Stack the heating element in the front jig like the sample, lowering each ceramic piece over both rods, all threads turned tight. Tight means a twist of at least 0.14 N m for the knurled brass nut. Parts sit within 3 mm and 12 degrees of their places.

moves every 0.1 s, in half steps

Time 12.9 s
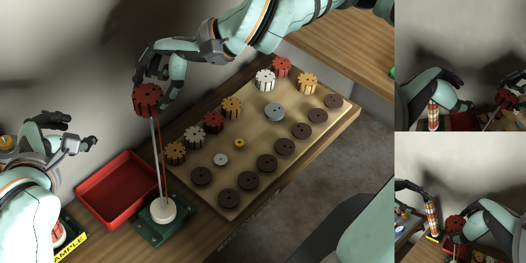C552 R479643380454577456430500572025t513513604i512564605m505538553e567632431 L455641361551557564578500437040t513487604i518435605m504434605e462666264

R504498502500500502500
R505498505499500504500
R505498505499498504500
R506500503498498504500
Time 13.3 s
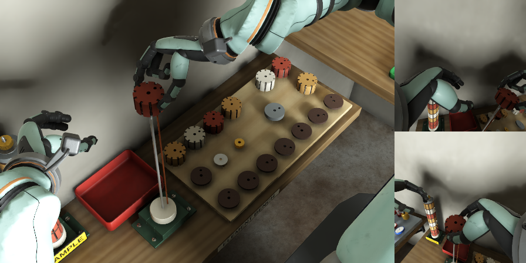C552 R479643380453576455430498571025t513513604i512564605m505538553e569633432 L455641361551557564578500437040t513487604i518435605m504434605e462666264

R504504501
R502506500
R502506500
R504506499
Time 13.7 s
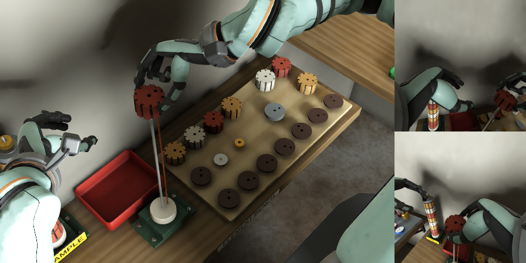C552 R479645381452575454430498571025t513513604i512564605m505538553e570635432 L455641361551557564578500437040t513487604i518435605m504434605e462666264

R504506499
hold
R502498500
hold
hold
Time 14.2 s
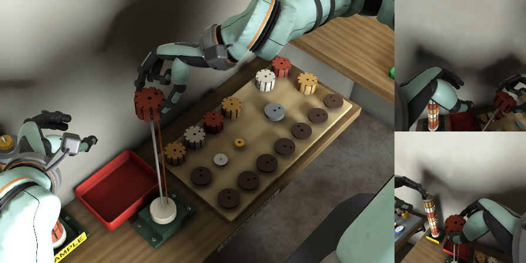C552 R479646381452575454430499571025t513513604i512564605m505538553e570636432 L455641361551557564578500437040t513487604i518435605m504434605e462666264

R504510501
R504524501
R504530499
R502536498
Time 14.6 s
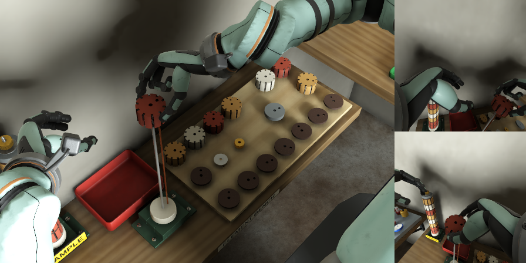C552 R479651381452575454430499571025t513513604i512564605m505538553e571639431 L455641361551557564578500437040t513487604i518435605m504434605e462666264

R502558500
R502582500
R504594501e522558485
R504598501e522554483
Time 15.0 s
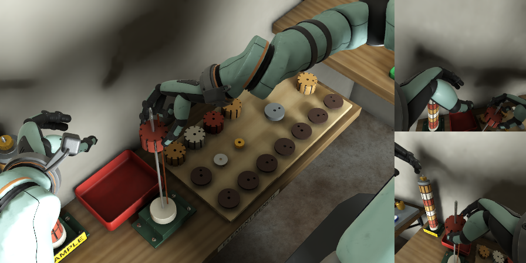C552 R479669381452575454430499571025t513513604i512564605m505538553e575651428 L455641361551557564578500437040t513487604i518435605m504434605e462667264

R504598501e523554479
R502596498e521550475
R502598498e519548474
R504600501e518546472
